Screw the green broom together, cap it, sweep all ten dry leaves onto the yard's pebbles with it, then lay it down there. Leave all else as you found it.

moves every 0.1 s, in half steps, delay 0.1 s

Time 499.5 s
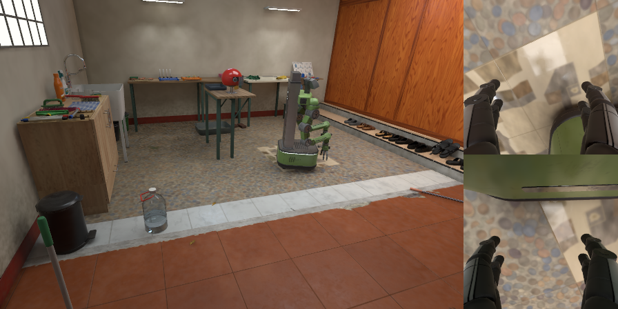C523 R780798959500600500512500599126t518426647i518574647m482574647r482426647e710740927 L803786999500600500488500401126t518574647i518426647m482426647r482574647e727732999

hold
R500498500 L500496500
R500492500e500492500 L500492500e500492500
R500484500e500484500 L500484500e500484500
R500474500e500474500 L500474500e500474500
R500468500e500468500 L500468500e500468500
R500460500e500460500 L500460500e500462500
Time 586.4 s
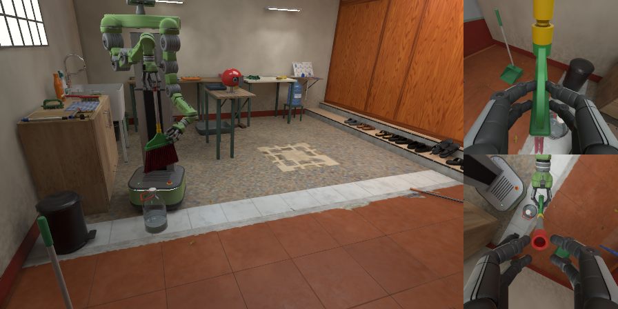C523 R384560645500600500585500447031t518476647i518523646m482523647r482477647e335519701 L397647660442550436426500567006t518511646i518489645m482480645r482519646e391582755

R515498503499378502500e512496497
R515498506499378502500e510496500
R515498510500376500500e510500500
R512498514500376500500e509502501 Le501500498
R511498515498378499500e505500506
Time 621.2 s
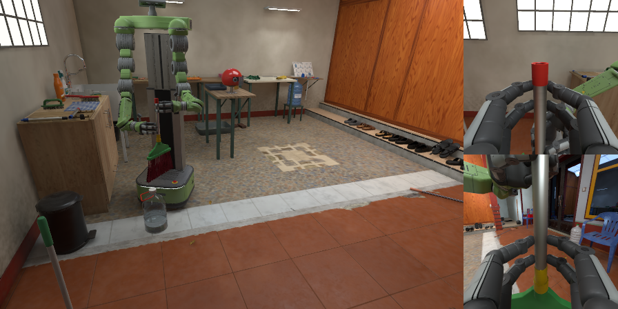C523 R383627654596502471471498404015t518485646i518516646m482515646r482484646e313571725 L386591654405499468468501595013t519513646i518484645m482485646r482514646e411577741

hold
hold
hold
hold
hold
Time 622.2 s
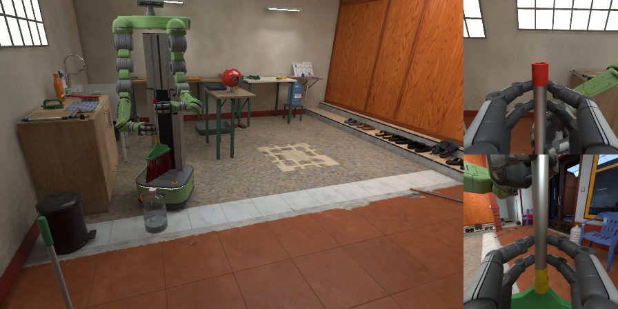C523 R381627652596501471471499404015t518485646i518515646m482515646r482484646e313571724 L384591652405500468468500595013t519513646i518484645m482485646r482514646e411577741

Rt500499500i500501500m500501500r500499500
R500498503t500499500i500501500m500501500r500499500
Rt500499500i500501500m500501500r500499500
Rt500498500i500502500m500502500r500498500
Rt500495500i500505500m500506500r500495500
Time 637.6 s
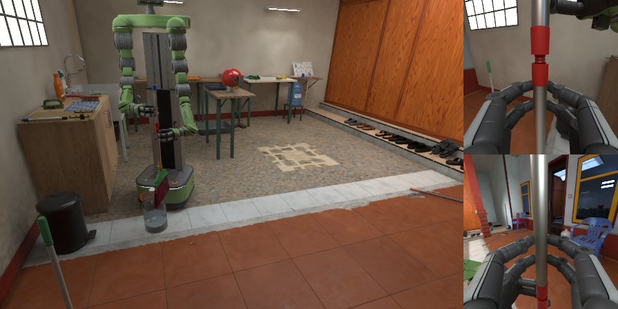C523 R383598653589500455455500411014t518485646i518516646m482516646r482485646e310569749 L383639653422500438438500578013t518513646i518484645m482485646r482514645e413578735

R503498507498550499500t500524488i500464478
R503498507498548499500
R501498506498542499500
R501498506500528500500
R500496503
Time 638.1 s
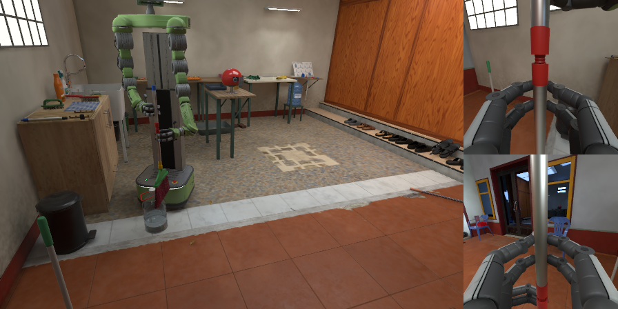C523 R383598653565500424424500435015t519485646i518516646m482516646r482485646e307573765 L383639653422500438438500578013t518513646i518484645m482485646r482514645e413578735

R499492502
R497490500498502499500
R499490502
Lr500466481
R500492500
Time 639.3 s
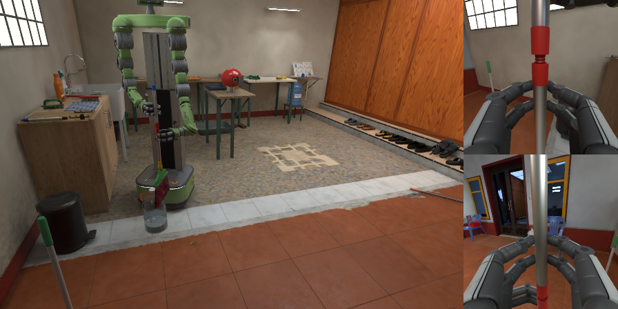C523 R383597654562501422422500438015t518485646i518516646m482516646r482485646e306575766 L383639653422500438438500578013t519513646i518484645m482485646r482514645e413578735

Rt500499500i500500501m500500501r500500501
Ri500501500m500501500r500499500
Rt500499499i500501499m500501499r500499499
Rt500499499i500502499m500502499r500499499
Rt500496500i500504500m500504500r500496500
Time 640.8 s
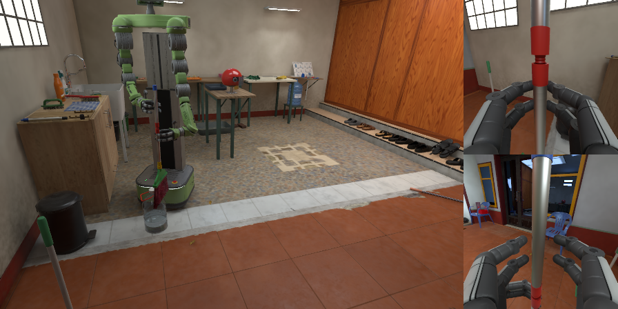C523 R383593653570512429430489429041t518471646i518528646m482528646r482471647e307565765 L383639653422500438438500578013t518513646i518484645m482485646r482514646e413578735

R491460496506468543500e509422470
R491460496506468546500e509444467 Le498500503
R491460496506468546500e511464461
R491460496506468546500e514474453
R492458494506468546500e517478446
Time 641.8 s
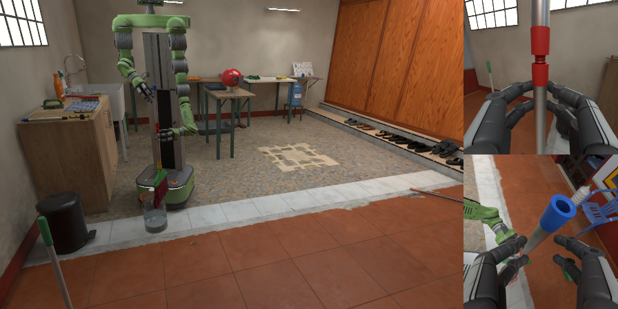C523 R380576651562574475500467405042t518471646i518529646m482528646r482471647e314543741 L383639653422500438438500578013t518513646i518484645m482485646r482514646e413578736

R501460496505468548500
R502460497506468546500
R502462497506468546500
R502460497505468545500
R504460498505468545500e558440446
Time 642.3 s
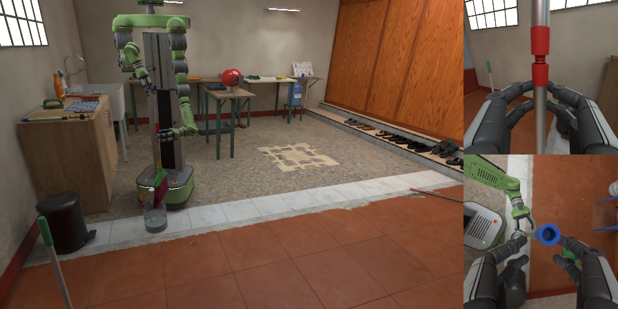C523 R379567650532595493539480410042t518471646i518529646m482528646r482471647e326529724 L383639653422500438438500578013t518513646i518484645m482485646r482514646e413578736

R506462499504468542500e561452450
R504468498503474537500e554460460
R503474500503482527500e539466474
R500484500501488516500
R498492503500494507500
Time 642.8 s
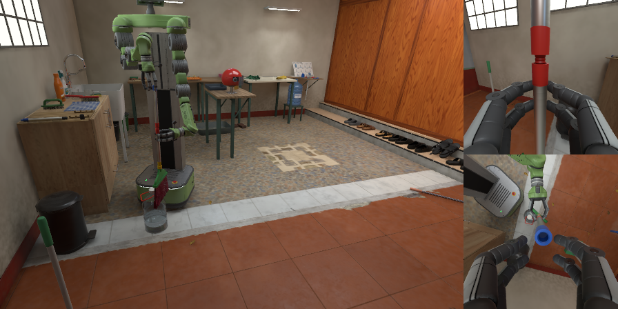C523 R380560649502600500561499421042t518471646i518529646m482528646r482471647e339517713 L384639653422500438438500578013t518513646i518484645m482485646r482514646e413578736

hold
hold
hold
R510498500500452500500t500504500i500495500m500496500r500505500
R522496496500404500500
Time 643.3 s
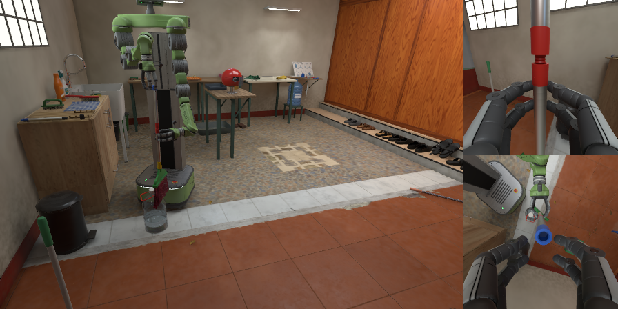C523 R380560649500600500564500423042t518471646i518529646m482528646r482471647e340516713 L383639653422500438438500578013t518513646i518484645m482485646r482514646e413578736

R530494497500378500500t500504500
R529496501500376500500i500496499m500496500r500505499
R524496505501376498500t500508498i500487496m500487497r500513496e516504492
R517498507501378498500t500501500i500498500m500499500r500502500e510498497
R515498510500378497500t500499501i500503501m500503501r500497501e509496501
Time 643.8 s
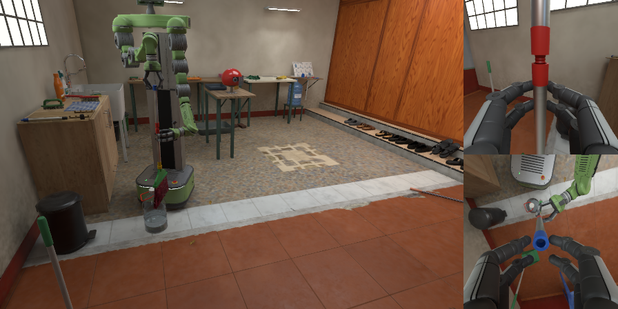C523 R387559648499600501598500519023t518479645i518518644m482518645r482482645e345517710 L384639653422500438438500578013t518513646i518484645m482485646r482514646e413578736

R512498514498376499500i500506502m500506502e508502503
R510498517498376499500e507504505
R509498519500378500500e505502506
R505498521500378500500e501500508
R499498522500376500500e499502512
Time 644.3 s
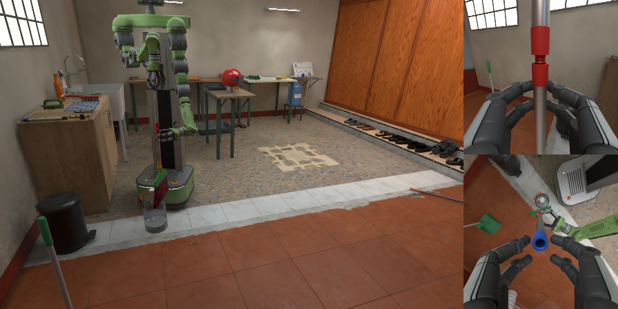C523 R390559651500600500529500596031t518477647i518523646m482523647r482477646e346518711 L383639653422500438438500578013t518513646i518484645m482485646r482514646e413578736

R495498521500376500500e496504512
R492498521500376500500e495506511
R489498519500378500500e492506511
R486498517500378500500e490506510
R482498514500376500500
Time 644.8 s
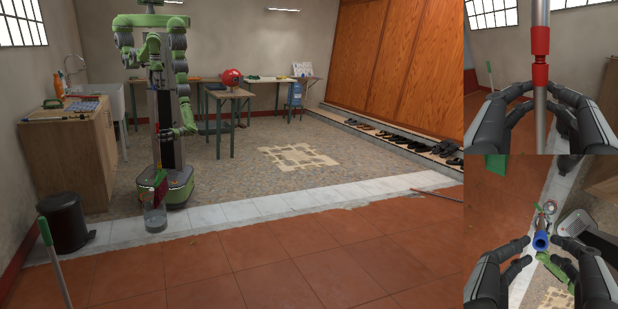C523 R389559656500600500428500570031t518477647i518523646m482523647r482477646e345519715 L383639653422500438438500578013t518513646i518484645m482485646r482514646e413578735

R480500510500384500500
R485498507500426500500
R493498503500470500500
R498498503
hold
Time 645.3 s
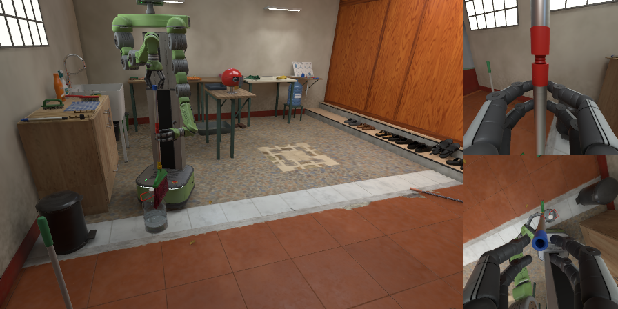C523 R386559657500600500401500510031t518477647i518523646m482523647r482477646e343522716 L383639653422500438438500578013t518513646i518484645m482485646r482514646e413578735

Rt500503500i500498500m500497500r500502500
Rt500505500i500496500m500495500r500504500
Rt500505500i500496500m500495500r500504500
Rt500505500i500496500m500495500r500504500
Rt500505500i500496500m500495500r500504500
Rt500500499i500500501r500504500
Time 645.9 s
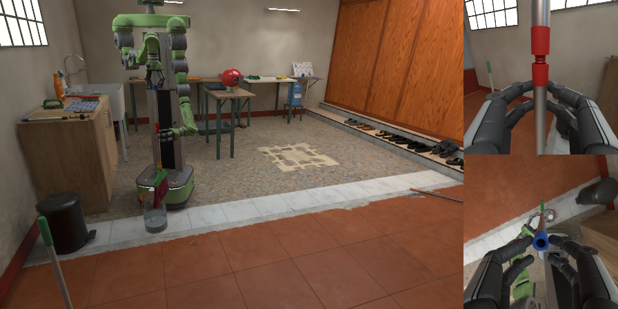C523 R387559657500600500401500511022t518482647i518520646m482518647r482481646e343522716 L383639653422500438438500578013t518513646i518484645m482485646r482514646e413578735

Rt500505498i500492497m500493497r500507498
Rt500515494i500478491m500481491r500518492
R500498503500508500500t500522490i500468484m500473485r500527485
R504498501500546500500i500471485m500480489r500520489
R511498498500590500500t500520491i500472487m500485492r500516492
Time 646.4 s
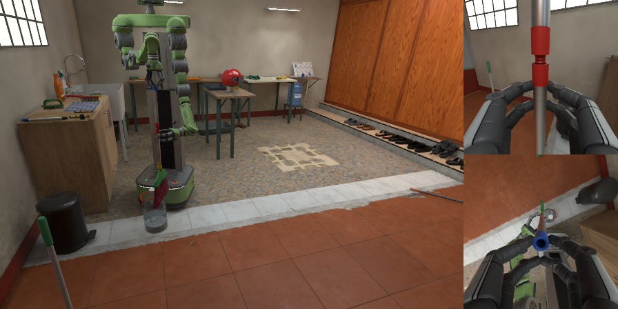C523 R387559657500600500401500513017t518484646i518518646m482505642r482494642e343522716 L383639653422500438438500578013t518513646i518484645m482485646r482514646e413578735

R513498495500614500500t500518492i500474489m500487494r500513494
R513498492500620500500t500517493i500475490m500488495r500512495
R508498489498620499500t500516493i500476490m500489495r500511495e507478490
R505498486498620499500t501515494i500477490m500490495r500510495e507490487
R500500486500620500500t501514494i500479491m500491496r500509496e506496485
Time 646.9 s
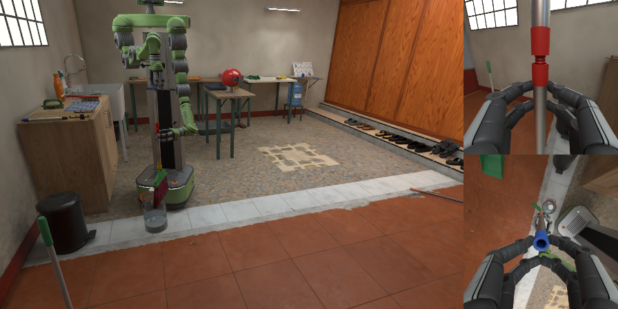C523 R390559655500600500451499587017t518485646i518518646m482505642r482494643e345515715 L383639653422500438438500578013t518513646i518484645m482485646r482514646e413578735

R498498486500620500500t500514495i500480492m500493497r500508497e506496485
R495498487499620502500t500513495i500481492r500507497e503498485
R492498487499618502500m500494497e501498488
R488500489498620499500t500512495i500482493r500506497e497498490
R484500491498620499500t500511496i500483494m500495498r500505498e493500493
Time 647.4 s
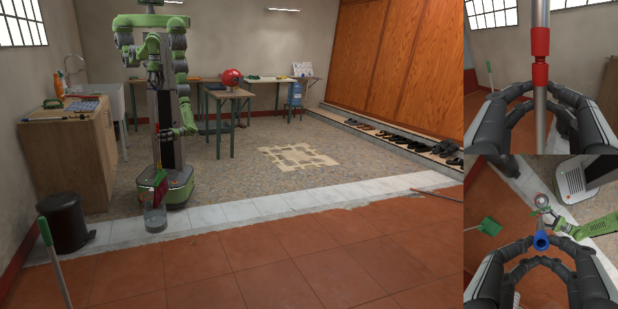C523 R390559650499600500552500586017t518484646i518518646m482505642r482493643e346514711 L383639653422500438438500578013t518513646i518484645m482485646r482514646e413578736

R480500493500620500500i500484494m500496498e493502493
R480498498500620500500r500504498e492502494
R480500503500620500500t501510496i500484494e490502500
R481500506500620500500m500497498e488504503
R480498508500620500500i500485494m500497499e489506505
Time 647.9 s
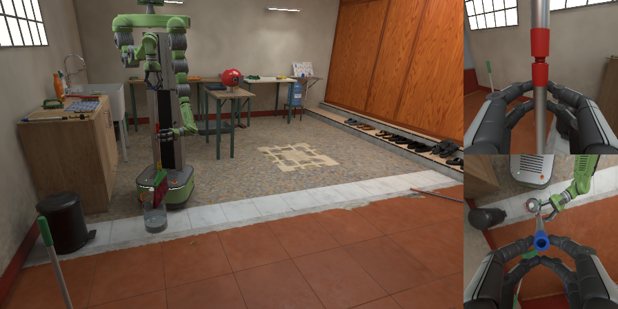C523 R386560648500600500600500497018t518484646i518518647m482505643r482493643e344515711 L383639653422500438438500578013t518513646i518484645m482485646r482514646e413578735

R482500512500620500500e490506507
R484500516498620499500i500483493m500496498e490506510
R487500518500620500500e491506513
R490498520500620500500e493506513
R495500521500620500500e496506512
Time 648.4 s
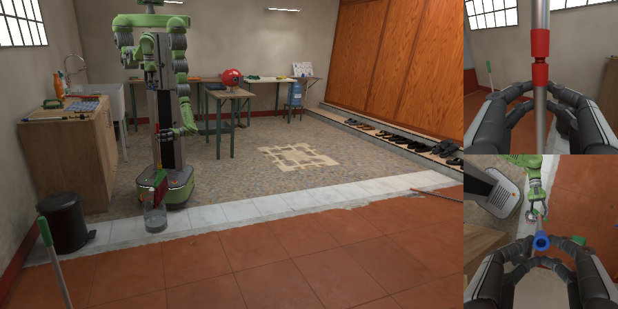C523 R382560651500600500546500411018t519484646i518518647m482506643r482493643e341516713 L383639653422500438438500578013t518513646i518484645m482485646r482514646e413578735

R498500520499620502500e496506512
R500500520500620500500t500511496m500495498r500505498e500504510
R506500519500620500500i500482493r500506498e501500508
R509500519500620500500e504500508
R511500515500620500500e505492506
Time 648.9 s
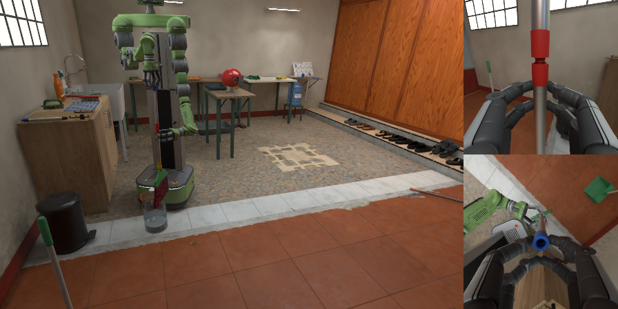C523 R382560655500600500445500417018t519484646i518518646m482506643r482493643e340517717 L383639653422500438438500578013t518513646i518484645m482485646r482514646e413578735

R513500512500612500500e508494503 Le497504508
R507498507500572500500i500484494r500504498e506498499
R501500506500530500500
hold
Rt500510496m500496498
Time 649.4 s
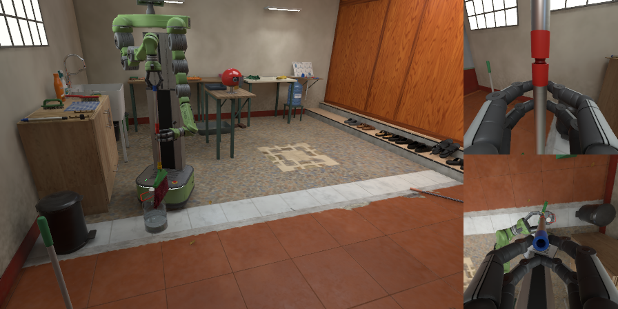C523 R385560657500600500403500476018t518484646i518518646m482506643r482493643e341516718 L383639653422500438438500578013t518513646i518484645m482485646r482514646e413579736

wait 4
Lt500476488i500535479m500536479
hold
hold
Rt500505498i500492497m500498499r500502499
Rt501500500i500499500m500499500r500501500
Rt500499500i500501500m500501500r500499500
Rt500499500i500502500m500502500r500498500
Rt500498500i500502500m500502500r500498500
Rt500497500i500503500m500503500r500497500
Rt500495500i500505500m500511502r500490502
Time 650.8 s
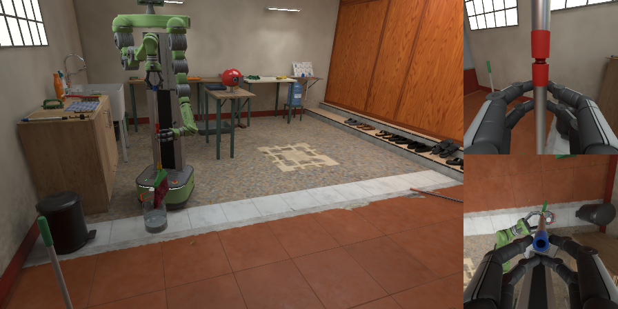C523 R385560657500600500403500476023t519481647i518521647m482508643r482491643e341517718 L383639653422500438438500578013t518513646i518484645m482485646r482514646e413578736

Ri500503500m500512503r500488502
Ri500501500m500511503r500490502
Rm500507502r500494502
R493498503500474500500r500496501
R487498498500428500500
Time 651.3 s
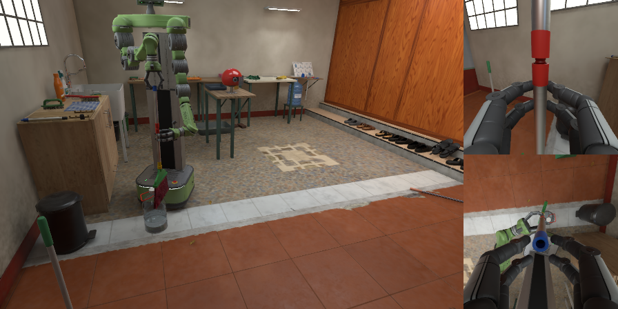C523 R385560657500600500403500475031t519477647i518524647m482522646r482478646e341517718 L383639653422500438438500578013t518513646i518484645m482485646r482514646e413578736

R482498494500392500500
R483498490500380500500m500501500
R487500488500378500500
R490498486500378500500e500504486
R495498487500378500500e502494487
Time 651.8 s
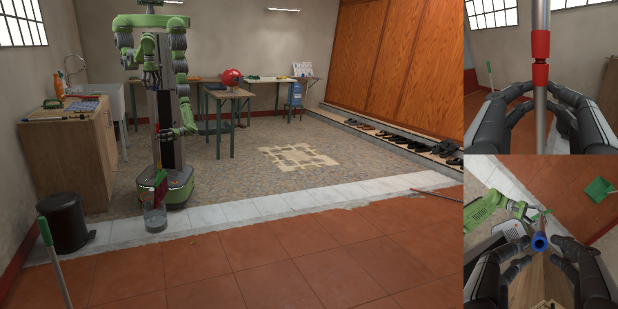C523 R382560654500600500465500406031t519477647i518524647m482523647r482477646e340520716 L383639653422500438438500578013t518513646i518484645m482485646r482514646e413578736

R499498484500378500500e503492485
R503500485501378498500e507496483
R505498486500376500500e507498483
R508498489498376499500e510498485
R513498492498378499500e511496488 Le502496497
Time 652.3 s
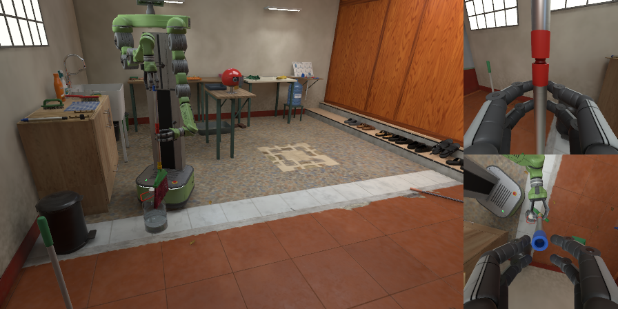C523 R383560650499600500566501425031t519477647i518524647m482523647r482477646e342519712 L383639653422500438438500578013t518513646i518484645m482485646r482514646e413579736

R515496496501378498500e511492488
R516496499500378500500e513496489
R515498503500376500500e512498494
R515498506500378500500e511498498
R515498510500378500500e510498500
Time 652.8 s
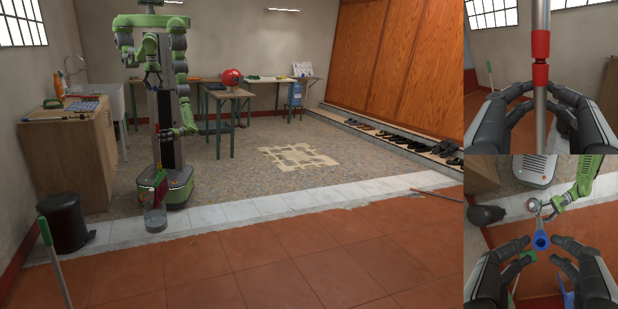C523 R387560648500600500597500524031t519477647i518524647m482523647r482477646e345518710 L383639653422500438438500578013t518513646i518484645m482485646r482514646e413579736

R514498515498378499500e508500503
R512498518500378497500e504502508
R508498520500376500500e504504508
R502498521500376500500e501504508
R499498522500378500500e497504510
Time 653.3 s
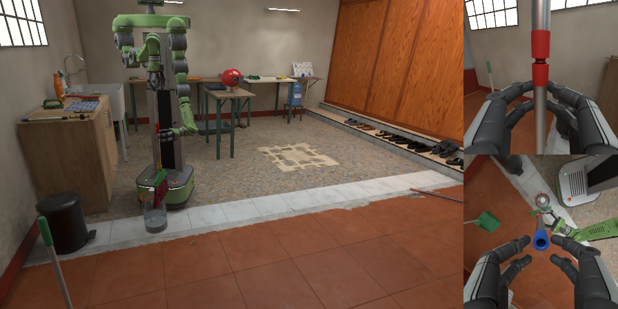C523 R390560652500600500524500597031t519477647i518524647m482523647r482477646e346518712 L383639653422500438438500578013t518513646i518484645m482485646r482514646e413579736

R495500521500378500500e496504512
R490498520500378500500e493506513
R486498520500376500500e492508511
R486498517500378500500e490508510
R482500514500378500500
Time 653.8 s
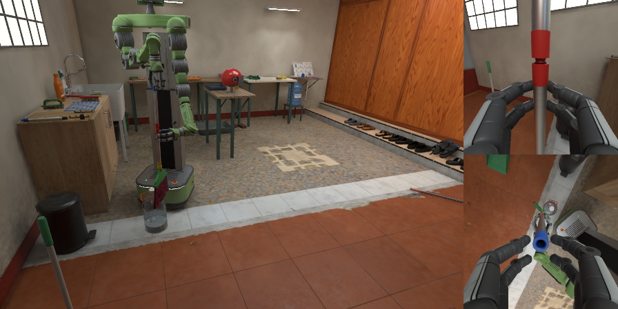C523 R389560656500600500426500567031t519477647i518524647m482523647r482477646e345520715 L383639653422500438438500578013t518513646i518484645m482485646r482514646e413578736

R480498510502378501500
R484498506500402500500
R490498503500450500500
hold
hold
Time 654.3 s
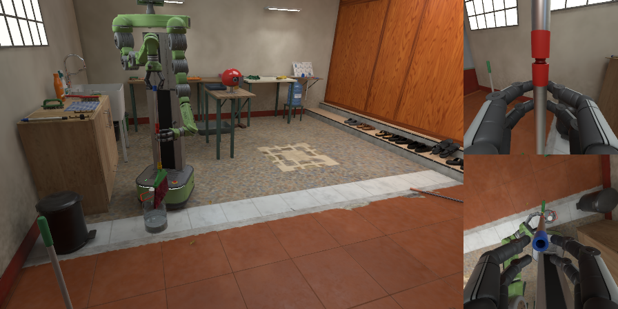C523 R386560657500600500400500497031t519477647i518524647m482523647r482477646e343524716 L383639653422500438438500578013t518513646i518484645m482485646r482514646e413578736

R498498503500500500500
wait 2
Rt500505500i500495500m500495500r500505500
hold
Rt500505500i500495500m500495500
Rt500505500i500495500m500495500r500505500
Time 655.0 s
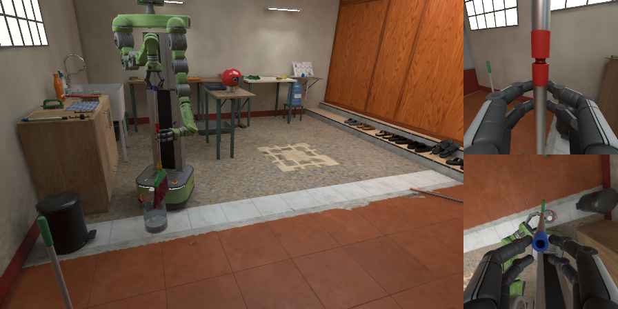C523 R386560657500600500400500497023t519481647i518520647m482519647r482481646e343524716 L383639653422500438438500578013t518513646i518484645m482485646r482514646e413578736

Ri500495500m500495500
Rt500505498i500492497m500493498r500506498
Rt500514494i500479491m500482492r500518492
Rt500520490i500471485m500476487r500525487
R503498502500526500500t500517492i500475488m500484491r500516492
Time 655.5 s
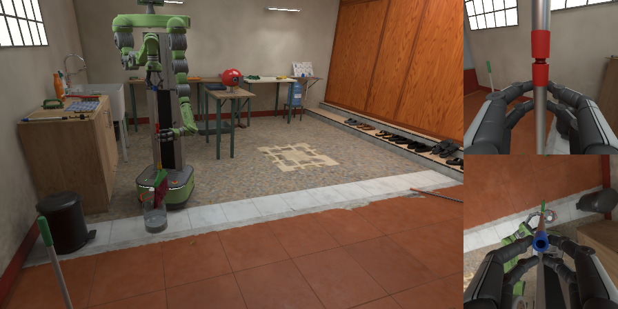C523 R386560657500600500400500497017t519484647i518517646m482506642r482493642e343524716 L383639653422500438438500578013t518513646i518484645m482485646r482514646e413578736

R509498501500570500500t500517493i500476489m500489495r500511495
R513498499500606500500t500516494i500477491m500490496r500510496
R515498496498618499500i500478491m500491496r500509496
R513498492498620499500t500515494i500479491m500491496r500509496
R510498490500618500500t500513495i500480492m500493497r500507497e507478490
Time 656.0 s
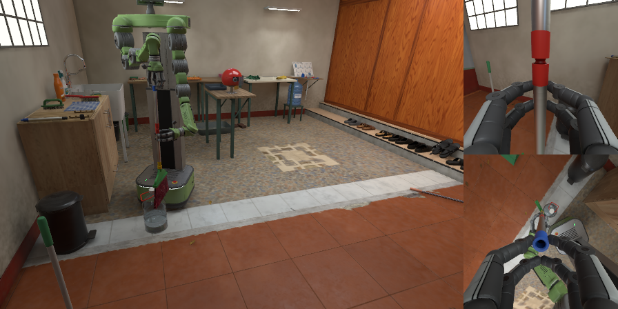C523 R389560656500600500424500565017t519484647i518517647m482505642r482494642e344519716 L383639653422500438438500578013t518513646i518484645m482485646r482514646e413578736

R505498486500620500500t500512495i500482493m500495498r500505498e508486486
R500498486499620502500t500511496i500483494r500504499e508494486
R498500486497620500500i500484494m500496499r500503499e505496486
R495498487498618499500t500510496i500485494m500497499e502498487
R492498487498620499500t500509497i500485495m500498499r500502499e500496486
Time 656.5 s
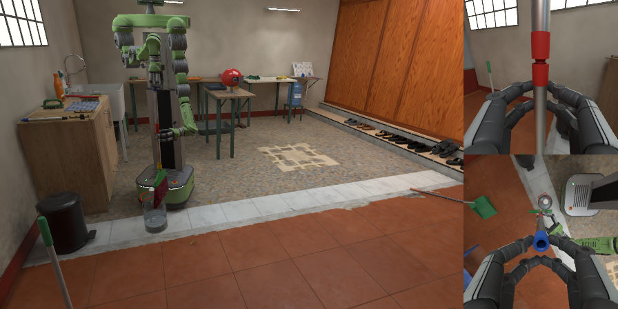C523 R390561652499600500519500598018t518484647i518518647m482506643r482493643e346515713 L383639653422500438438500578013t518513646i518484645m482485646r482514646e413578736

R489498487500620500500i500486495e499496487
R485500490500620500500i500487495m500499499r500501499e495498489
R482500494500620500500t500508497r500501500e493500493
R480500498500620500500i500487496m500499500e491504496
R480498500500620500500e490504500
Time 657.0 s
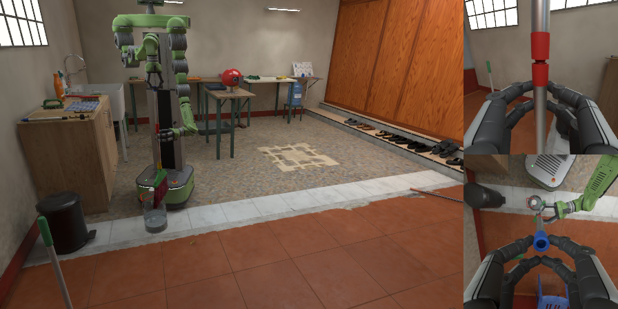C523 R387561649500600500595500531018t518484647i518518647m482507643r482493643e345515711 L383639653422500438438500578013t518513646i518484645m482485646r482514646e413578736

R479498505498620499500i500487495e489506502
R481498509500620500500i500487495e488506506
R482500512500620500500e490506507
R482500514500620500500t500507498i500488496m500500499r500500499e491504509
R486500517500620500500r500499500e492506511
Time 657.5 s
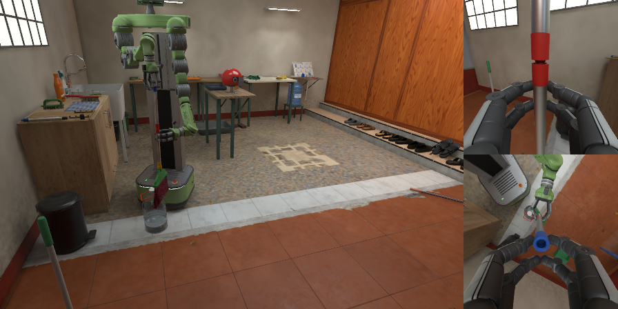C523 R383561650500600500574500432018t518484647i518518647m482507644r482493644e342516712 L383639653422500438438500578013t518513646i518484645m482485646r482514646e413578736

R490498520500620500500i500489496m500501500e495506511
R495500521500620500500i500488496m500500501e496504512
R498500520499620502500t500508497i500487495m500499500r500501500e498502513
R500500520499620502500e500502510
R505500521500620500500i500488496e501504508
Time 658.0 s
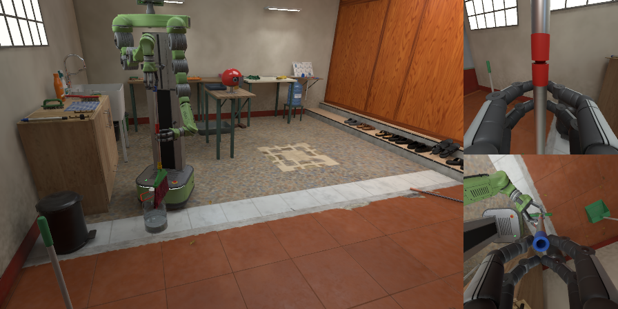C523 R382561654500600500477500403018t518484647i518518647m482507644r482492644e340518716 L383639653422500438438500578013t518513646i518484645m482485646r482514646e413578735

R509498519500620500500e503498507
R511500515500620500500e505496506
R509500511500594500500e505492503
R504500508500550500500t500507497i499489496m500501500r500499500
R499498504
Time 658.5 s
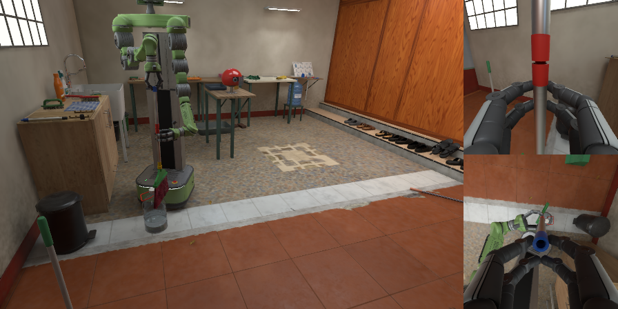C523 R384561657500600500408500461018t518484647i518518647m482507643r482492644e341517718 L383639653422500438438500578013t518513646i518484645m482485646r482514646e413578735

hold
Rt501509497i499487495m500497499r500503499
Rt500505499i500493498m500499500r500501500
Rt499500500i500500501m500501500r500499500
Rt500499500i500501500
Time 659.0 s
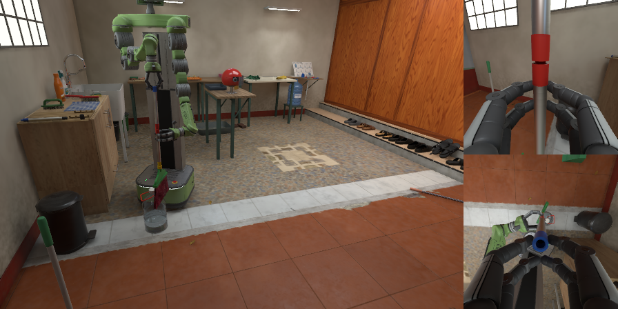C523 R384561657500600500407500463019t518483647i518517647m482507643r482492644e341517718 L383639653422500438438500578013t518513646i518484645m482485646r482514646e413577735

Rt500498499i500502499m500503500r500497500
Rt500498499i500502499m500503500r500497500
Rt500497500i500503500m500504501r500496501
Rt500495500i500505500m500510502r500491502
Rt500496500i500503500m500511502r500490502
Rt500498500m500509502r500491502
